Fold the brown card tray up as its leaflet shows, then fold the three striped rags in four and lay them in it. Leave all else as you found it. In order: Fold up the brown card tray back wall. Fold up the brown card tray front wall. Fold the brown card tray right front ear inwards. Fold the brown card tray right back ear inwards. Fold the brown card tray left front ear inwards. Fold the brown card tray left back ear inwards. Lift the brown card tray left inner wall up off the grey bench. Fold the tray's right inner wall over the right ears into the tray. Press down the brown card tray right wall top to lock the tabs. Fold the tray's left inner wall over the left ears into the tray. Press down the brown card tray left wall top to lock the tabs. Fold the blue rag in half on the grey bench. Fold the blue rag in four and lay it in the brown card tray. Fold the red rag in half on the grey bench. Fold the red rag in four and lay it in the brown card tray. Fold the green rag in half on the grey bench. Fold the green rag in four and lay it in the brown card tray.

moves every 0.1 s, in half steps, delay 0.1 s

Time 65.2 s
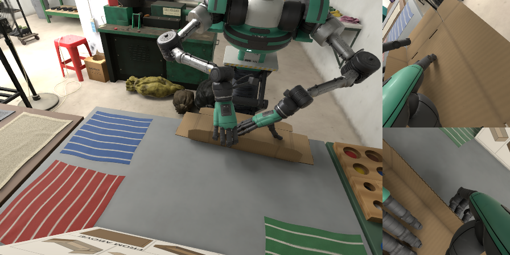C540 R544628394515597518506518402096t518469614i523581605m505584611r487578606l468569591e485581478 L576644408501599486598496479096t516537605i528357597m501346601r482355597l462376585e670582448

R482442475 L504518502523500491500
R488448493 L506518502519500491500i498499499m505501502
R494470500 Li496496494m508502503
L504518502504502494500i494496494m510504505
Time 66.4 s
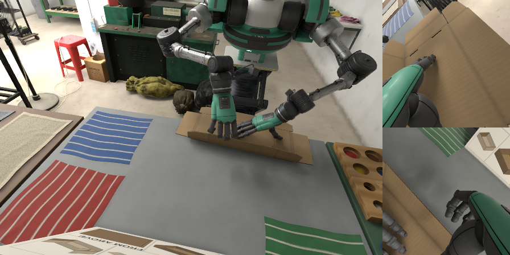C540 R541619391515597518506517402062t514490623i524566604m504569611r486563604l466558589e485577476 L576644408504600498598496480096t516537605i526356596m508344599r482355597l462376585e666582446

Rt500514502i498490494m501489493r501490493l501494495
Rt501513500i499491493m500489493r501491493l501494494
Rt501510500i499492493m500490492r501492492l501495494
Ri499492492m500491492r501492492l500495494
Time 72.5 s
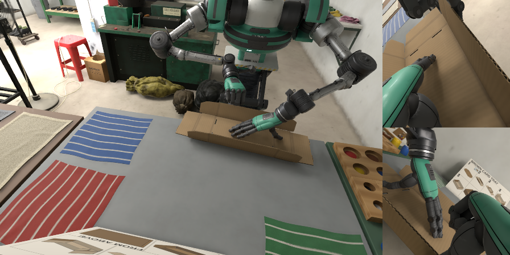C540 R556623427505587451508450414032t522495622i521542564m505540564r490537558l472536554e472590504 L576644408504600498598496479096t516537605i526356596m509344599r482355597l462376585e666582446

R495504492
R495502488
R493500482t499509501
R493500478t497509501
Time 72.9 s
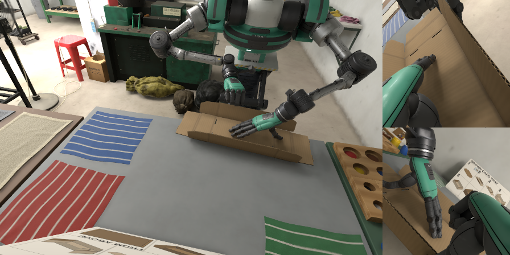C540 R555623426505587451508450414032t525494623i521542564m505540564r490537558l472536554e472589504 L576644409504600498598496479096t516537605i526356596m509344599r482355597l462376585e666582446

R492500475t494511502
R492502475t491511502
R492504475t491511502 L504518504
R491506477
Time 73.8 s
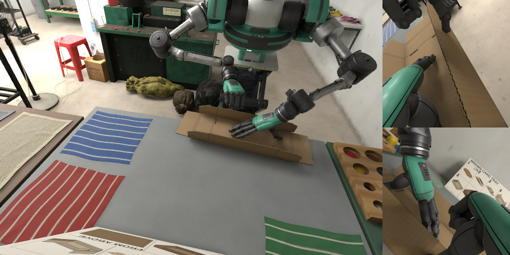C540 R554623421505587451508450414029t522497623i521542564m505540564r490537558l472536554e472589503 L576644409504600498598496479096t516537605i526356596m509344599r482355597l462376585e666582446

R495508492t500506501
R495510488t501506501
R495512486
R495514484t499507501
R495512486t497506501
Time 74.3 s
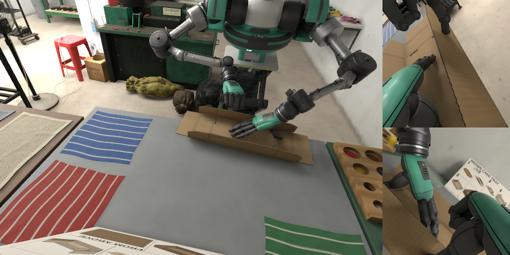C540 R553623420505587451508450414029t524498623i521542564m505540564r490537558l472536554e472589503 L576644409504600498598496479096t516537605i526356596m509344599r482355597l462376585e666582446

R497510490t496506501
hold
Rt494507501
Rt494507501
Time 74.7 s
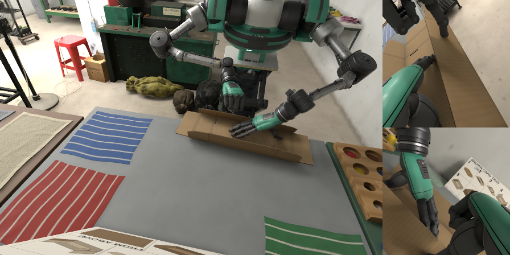C540 R553624419505587451508451413029t523497623i521542564m505540564r490537558l472536554e472589502 L576644409504600498598496480096t515537605i526356596m509344599r482355597l462376585e666582446

hold
R497510492
R493514486e500498496
R493514484e500498496
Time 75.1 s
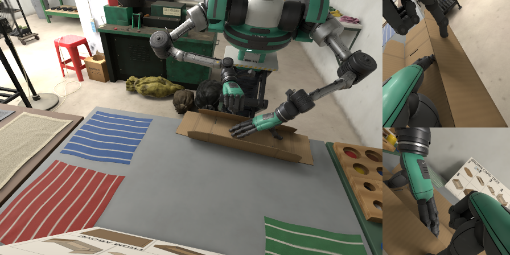C540 R553624418505587451508451413028t522498623i521542564m505540564r490537558l472536554e472589502 L576644409504600498598496480096t515537605i526356596m509344599r482355597l462376585e666582446

R493512487t496506501e500498498
Rt497507501
hold
hold
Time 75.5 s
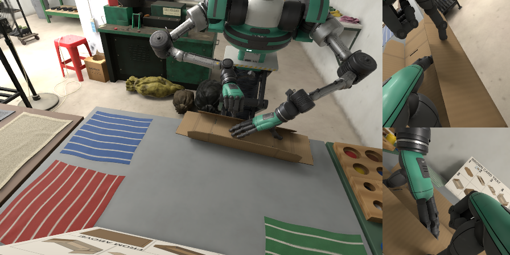C540 R553625417505587451508451413029t523497623i521542564m505540564r490537558l472536554e472588501 L576644409504600498598496479096t515537605i526356596m509344599r482355597l462376585e666582446

R503504516t497507501
R512500537t498507501
R515498547t498505501
R511498541
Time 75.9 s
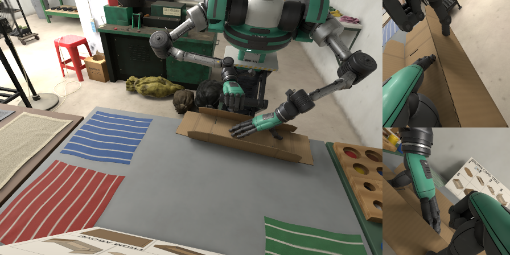C540 R555624423504587450508450414024t521502624i521542564m505540564r490537558l472536554e472589503 L576644408504600498598496479096t516537605i526356596m509344599r482355597l462376585e666582446

R507504539t502500500
R503508538t503499500
R494512538t498499500
R484514537t490500500
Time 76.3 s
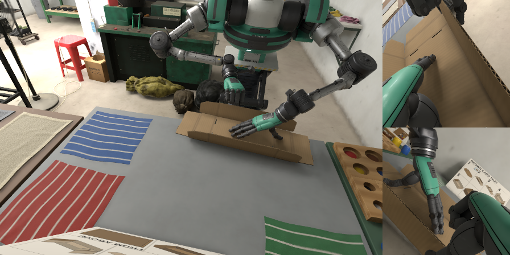C540 R555625431504587450508450414024t523502624i521542564m505540564r490537558l472536554e471590507 L576644408504600498598496479096t516537605i526356596m510344599r482355597l462376585e666582446

R477514539t488501499e478482535
R471514538t490501499e475474538
R456512533498494498500e464452554
R438510526494490498500
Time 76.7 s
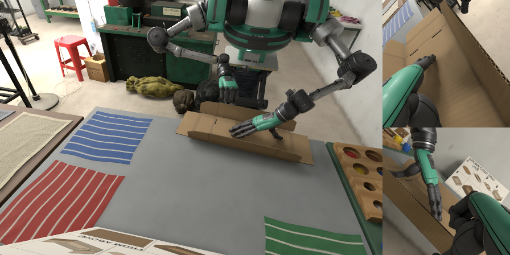C540 R549627438505586449509449414023t510503623i521542564m505540564r490537558l472536554e466584516 L576644408504600498598496479096t516537605i526356596m510344599r482355597l462376585e666582446

R426508521492486497500
R424504521492486497500
R426502525492486497500
R432502524494486498500
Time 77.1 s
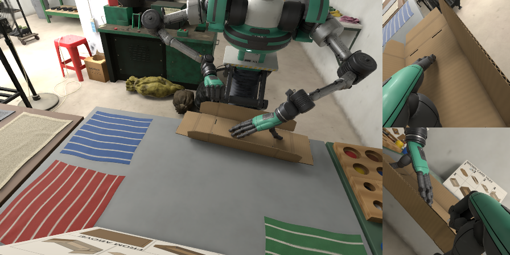C540 R535628443511583445517444419023t509503623i521542564m505540564r490537558l472536554e459568532 L576644408504600498598496479096t516537605i526356596m510344599r482355597l462376585e666582446

R455504515496490500500
hold
hold
hold
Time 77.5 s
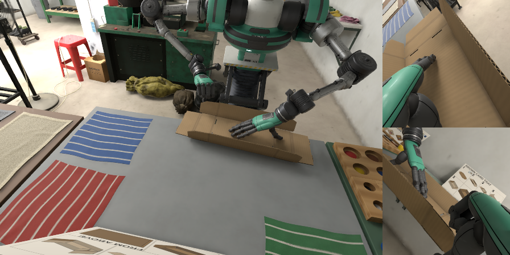C540 R529629445514582444520442421023t509503623i521542564m505540564r490537558l472536554e458562537 L576644408504600498598496479096t516537605i526356596m510344599r482355597l462376585e666582446

hold
R496500474500496500500
R491500449500492500500
R492494441500482500500
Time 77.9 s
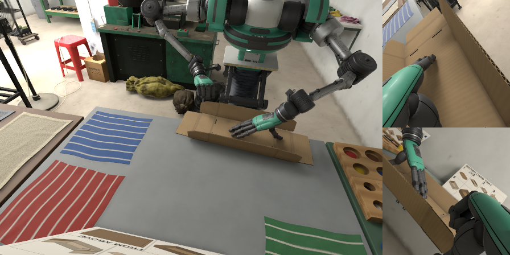C540 R529629441515582444522442421023t509503623i521542564m505540564r490537558l472536554e458563535 L576644409504600498598496479096t516537605i526356596m510344599r482355597l462376585e666582446

R493488451500476500500
R496486466500476500500
R502488474502480500500t505500500
R504490476500482500500
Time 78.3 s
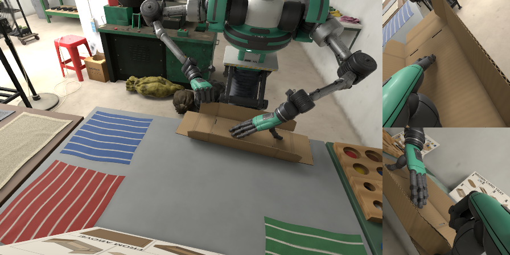C540 R528626433524582448534443426025t511501623i521542564m505540564r490537558l472536554e458563533 L576644409504600498598496479096t516537605i526356596m510344599r482355597l462376585e666582446

R506492476500482498500t505501501
R509492479500482498500t504501501
R515492481500480500500t504500500
R525492484498478500500t504501500
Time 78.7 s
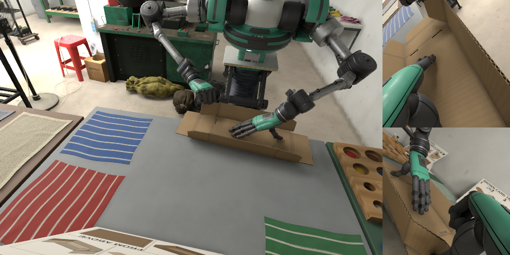C540 R530625429531582451544442431026t516500624i521542564m505540564r490537558l472536554e459565531 L576644408504600498598496479096t516537605i526356596m510344599r482355597l462376585e666582446

R523494483500482500500t504501500e508546497
R511498485502486500500t505501500e513560511
R507500486502486500500e517566513
R511498485500484500500t503500500e520564503
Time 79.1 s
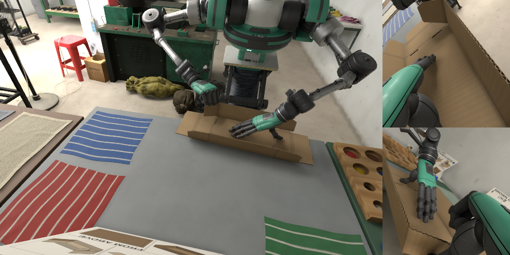C540 R533624427536582456552443436027t521499623i521542564m505540564r490537558l472536554e461576531 L576644409504600498598496479096t516538605i526356596m510345599r482355597l462376585e666583446

R519492481498482500500t503501500e520554493
R521494483498480500500t503501501
R523496487500480500500t502501501
R525496492500480498500
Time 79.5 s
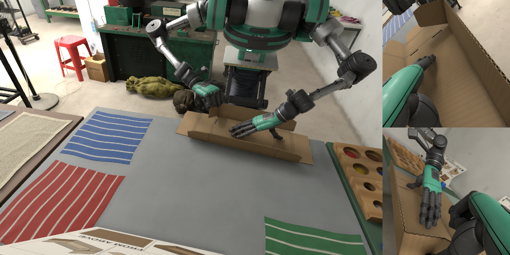C540 R537623424541582461560443444029t523497624i521542564m505540564r490537558l472536554e465585529 L576644408504600498598496479096t516538605i526356596m510345599r482355597l462376585e666582446

R527498492500480498500t500501500
R526500494500480500500t499501500
R526500496500480500500t496501500
R526500498500480500500t494500500
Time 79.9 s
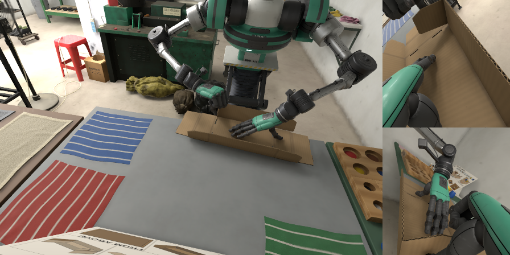C540 R543623423547582467567443453030t522497624i521542564m505540564r490537558l472536554e468591524 L576644408504600498598496479096t516538605i526356596m510345599r482355597l462376585e666582446

R526502500500482500500
R526502500500482500500t499501500
R524504504500482500500t502501500
R524502506500482500500t504500500
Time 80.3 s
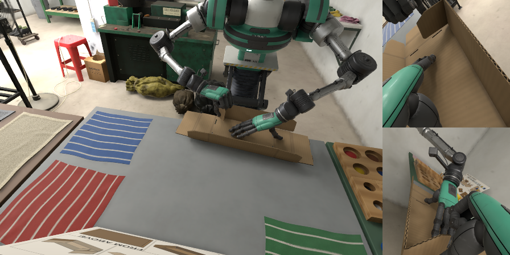C540 R548623424551582473573443462031t518496623i521542564m505540564r490537558l472536554e471595519 L576644408504600498598496479096t516538605i526356596m510345599r482355597l462376585e666582446

R524504508500482500500
R520502505500484500500t504500500
R512502503t504500500
R504502500
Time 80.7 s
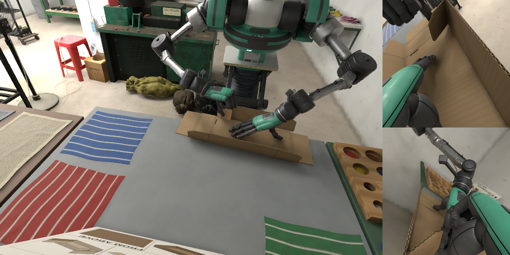C540 R552624425553582478576443470032t521494623i521542564m505540564r490537558l472536554e473596516 L576644408504600498598496479096t516538605i526356596m510345599r482355597l462376585e666582446

R502500500502500498500
R500500500
Rt499501500
Rt496500500
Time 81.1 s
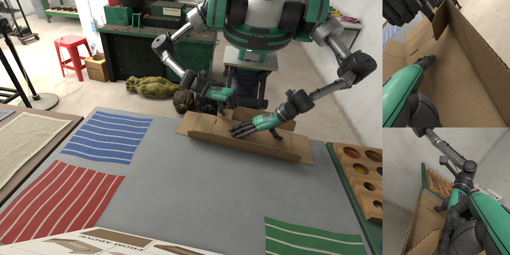C540 R552624426553582479576442469032t522494623i521542564m505540564r490537558l472536554e473597516 L576644408504600498598496479096t516538605i526356596m510345599r482355597l462376585e666582446

Rt496500500
Rt498501501
Rt502502501
Rt503501500
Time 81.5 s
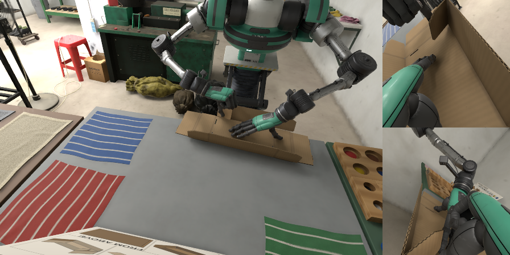C540 R552624426553582479576442469032t518494624i521542564m505540564r490537558l472536554e473597516 L576644409504600498598496479096t516538605i526356596m510345599r482355597l462376585e666582446

Rt502500500
Rt501499500
R496498496500502500500t500499500
R475492486500508500500t498499500
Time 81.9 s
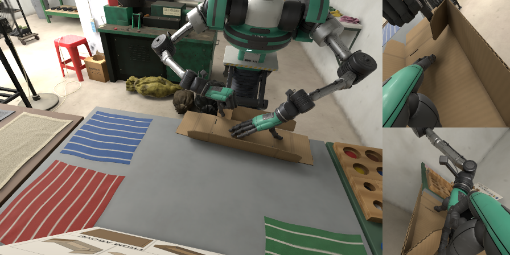C540 R551624425553582479576442469032t519494624i521542564m505540564r490537558l472536554e473597516 L576644409504600498598496479096t516538605i526356596m510345599r482355597l462376585e666582446

R453484479500516500500
R439488488500518500500t499499500
R436494502500516500500t493501499
R431502517500512500500t490502499
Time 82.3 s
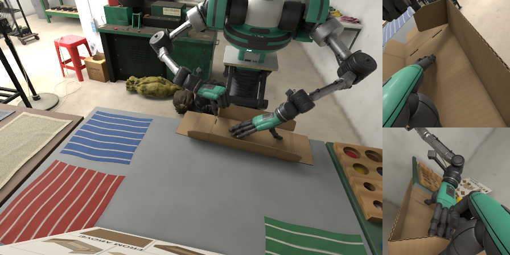C540 R540621423551582473572443461033t517493624i521542564m505540564r490537558l472536554e469592521 L576644408504600498598496479096t516538605i526356596m510345599r482355597l462376585e666582446

R429504519500510500500t490502499
R434508498502508502500
R444510470t497500500
R449512455502502502500
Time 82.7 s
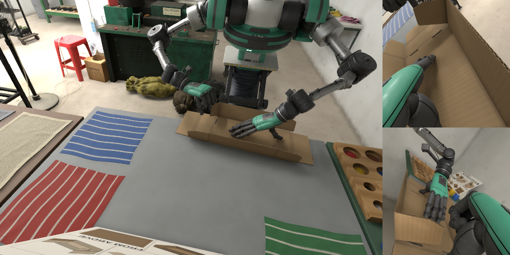C540 R527623423548582470570443457032t506494623i521542564m505540564r490537558l472536554e467589525 L576644409504600498598496479096t516537605i526356596m510345599r482355597l462376585e666582446

R449512453502502502500
R449510455502504504500
R451510455504504504500
R459510447508500503500
